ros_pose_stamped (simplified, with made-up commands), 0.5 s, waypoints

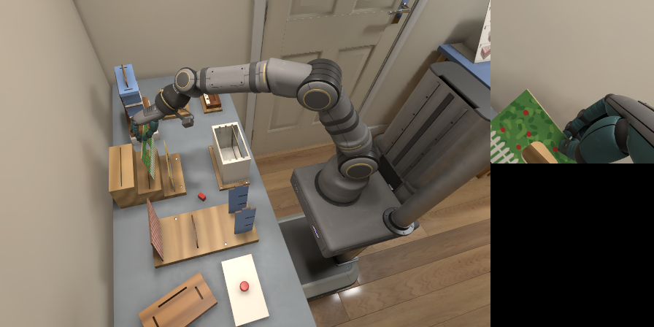R 614 -212 213, 25 0 -97, 97 0 25, 0, tips 14 38 103, 18 48 105, 4 47 107. Base. Camera 508 349 810, -20 -55 -81, -96 27 5
pose: {position: {x: 0.6140, y: -0.2123, z: 0.2133}, orientation: {x: 0.702, y: 0.701, z: 0.089, w: 0.090}}
gripper: {position: 0.0000}
thumb: {thumb_x: 0.0135, thumb_y: 0.0383, thumb_z: 0.1026}
index: {index_x: 0.0180, index_y: 0.0485, index_z: 0.1053}
middle: {middle_x: 0.0036, middle_y: 0.0469, middle_z: 0.1068}
base: {forward: 0.0000, left: 0.0000, turn_left: 0.000}

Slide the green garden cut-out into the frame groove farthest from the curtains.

pose: {position: {x: 0.4069, y: -0.2109, z: 0.2544}, orientation: {x: 0.680, y: 0.722, z: 0.079, w: 0.097}}
thumb: {thumb_x: 0.0137, thumb_y: 0.0480, thumb_z: 0.0982}
index: {index_x: 0.0173, index_y: 0.0436, index_z: 0.1041}
middle: {middle_x: 0.0038, middle_y: 0.0420, middle_z: 0.1047}
